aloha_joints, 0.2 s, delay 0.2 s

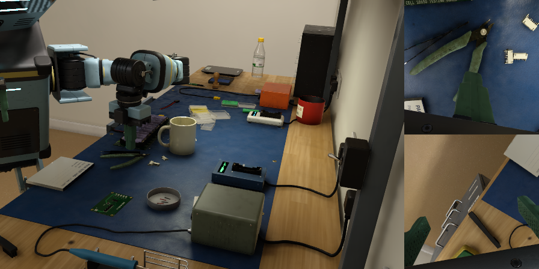R joints 149 17 -88 92 -63 99 -103, 452 -33 199, 0 0 -100, 0 100 0, 110. L joints 126 72 -82 126 99 -100 -6, 400 332 56, 1 1 -100, 87 49 1, 0. Torso joints 359. Camera 1350 3 503, -80 47 -38, 49 87 6
[2.202, 1.261, -1.431, 2.206, 1.724, -1.745, -0.100, 0.00, 2.594, 0.299, -1.536, 1.603, -1.091, 1.727, -1.792, 1.00, 0.359]

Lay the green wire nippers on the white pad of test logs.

[2.154, 1.255, -1.450, 2.197, 1.673, -1.704, -0.128, 0.31, 2.594, 0.299, -1.536, 1.603, -1.092, 1.726, -1.792, 1.00, 0.359]
